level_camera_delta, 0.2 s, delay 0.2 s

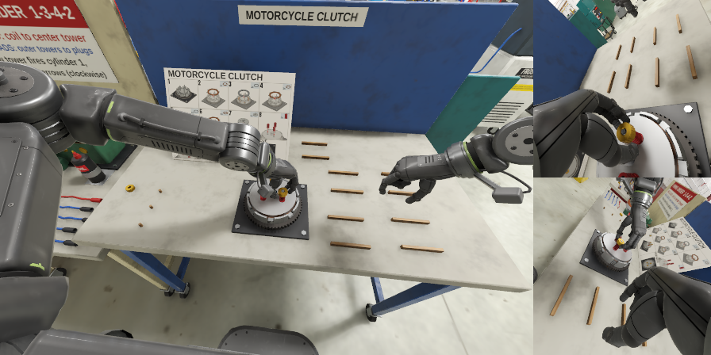R 288 357 265, 0 100 0, -90 0 44, 27, tips 13 12 105, 12 66 105, 5 37 62, -8 34 55, -18 33 50. L 39 410 315, -1 100 -1, -85 -2 -52, 28, tips 13 -19 104, 20 -60 105, 5 -60 105, -9 -34 55, -18 -32 50. Base. Camera 509, 0 75 66, 100 0 0

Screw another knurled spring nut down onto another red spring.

R501500499500500500501t500500500i500500500m499500500r501500500l500499500 L502498501501474499499t500500500i500500500m500501500r500500500l500500500 B500500500
